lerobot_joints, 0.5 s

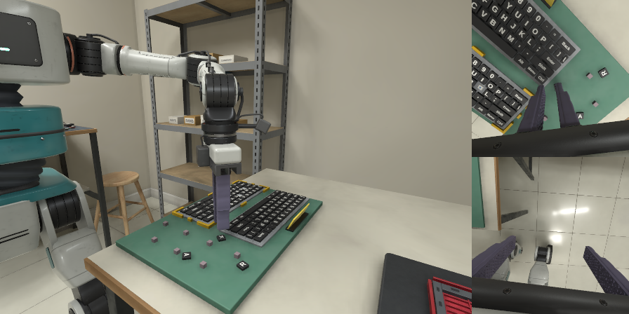R joints 107 38 -88 107 -74 98 -110, 415 -148 1018, 0 0 -100, 0 -100 0, 128. L joints 82 45 -96 86 85 -78 97, 514 268 798, 0 0 -100, 82 -57 0, 20. Torso joints 329. Base. Camera 831 -72 1049, -61 75 -24, 77 63 0
{"right_j1.pos": 106.8, "right_j2.pos": 38.5, "right_j3.pos": -87.7, "right_j4.pos": 106.7, "right_j5.pos": -73.7, "right_j6.pos": 98.3, "right_j7.pos": -110.3, "right_grip.pos": 100, "left_j1.pos": 82.1, "left_j2.pos": 45.0, "left_j3.pos": -95.9, "left_j4.pos": 85.6, "left_j5.pos": 85.1, "left_j6.pos": -78.3, "left_j7.pos": 96.8, "left_grip.pos": 16, "t1.pos": 329.5, "forward.pos": 0.0, "left.pos": 0.0, "turn_left.pos": 0.0}

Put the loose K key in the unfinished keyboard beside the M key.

{"right_j1.pos": 106.7, "right_j2.pos": 38.5, "right_j3.pos": -87.7, "right_j4.pos": 106.7, "right_j5.pos": -73.7, "right_j6.pos": 98.2, "right_j7.pos": -110.4, "right_grip.pos": 100, "left_j1.pos": 80.8, "left_j2.pos": 41.8, "left_j3.pos": -95.4, "left_j4.pos": 82.7, "left_j5.pos": 84.8, "left_j6.pos": -77.7, "left_j7.pos": 101.9, "left_grip.pos": 16, "t1.pos": 329.5, "forward.pos": -0.1, "left.pos": 0.0, "turn_left.pos": 0.0}
